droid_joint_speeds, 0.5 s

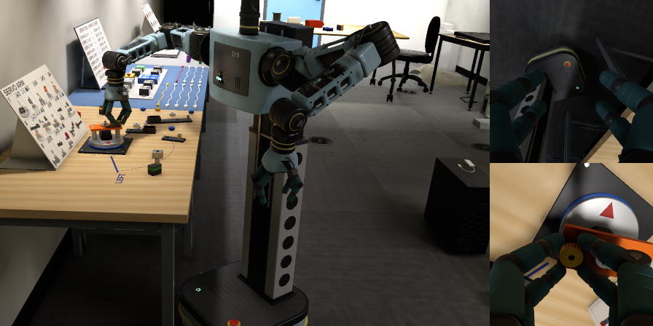R joints 91 103 -105 125 -98 79 -156, 323 -417 99, 0 0 -100, 100 -2 0, 12, tips 19 -14 131, 19 14 131, -19 14 131, -19 -14 131. L joints 30 121 -55 123 115 -62 162, 280 437 136, -6 -17 -98, 94 -34 0, 54, tips 19 35 131, 19 -35 131, -19 -35 131, -19 35 131. Torso joints 702. Base. Camera 1052 1287 674, -58 -73 -37, -80 60 6

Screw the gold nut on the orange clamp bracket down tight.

[0.00, 0.00, 0.00, 0.00, 0.00, 0.00, 0.00, 1.00, 0.000, 0.013, 0.001, 0.000, -0.015, -0.001, 0.000, -0.014, 0.000, 0.000, 0.014, 0.000, 0.00, 0.00, 0.00, 0.00, 0.00, 0.00, 0.00, 0.51, 0.000, 0.000, 0.000, 0.000, 0.000, 0.000, 0.000, 0.000, 0.000, 0.000, 0.000, 0.000, 0.000, 0.000, 0.000, 0.000]
